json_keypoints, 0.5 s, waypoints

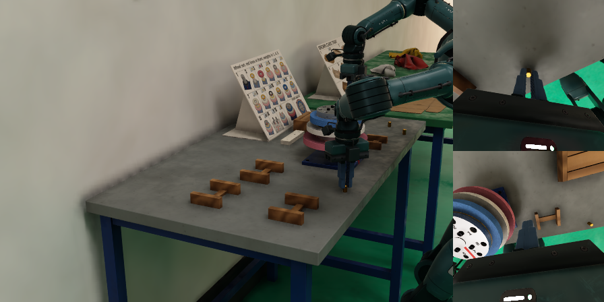R 443 -149 171, 1 1 -100, -1 -100 -1, 0. L 332 238 27, 0 1 -100, -71 -70 0, 10. Base. Camera -110 1698 620, 46 -83 -31, -88 -48 -3
{"right": {"points": [441.6, -150.0, 291.4, 443.1, -139.3, 171.5, 442.9, -159.3, 171.4]}, "left": {"points": [332.7, 236.9, 146.7, 321.4, 227.1, 26.7, 343.0, 248.5, 26.8]}, "base": [0.0, 0.0, 0.000]}

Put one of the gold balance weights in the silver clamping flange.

{"left": {"points": [381.5, 136.7, 281.6, 373.7, 131.4, 161.6, 389.4, 143.8, 161.6]}, "base": [0.3, -0.2, 0.000]}
